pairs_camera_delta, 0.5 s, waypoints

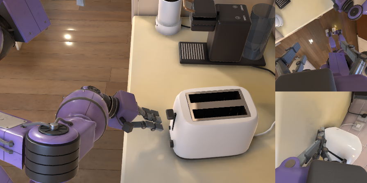R 60 91 1110, 80 26 55, 57 -62 -54, 0. L -130 -281 976, -1 66 75, -29 72 -63, 128. Camera 1843, 1 -66 -75

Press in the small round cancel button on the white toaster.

R: position x=-68 y=-51 z=-60 rotation rx=+0.1 ry=+0.1 rz=-0.1 grip=+80 | L: position x=-1 y=+0 z=+0 rotation rx=+0.0 ry=+0.1 rz=+0.0
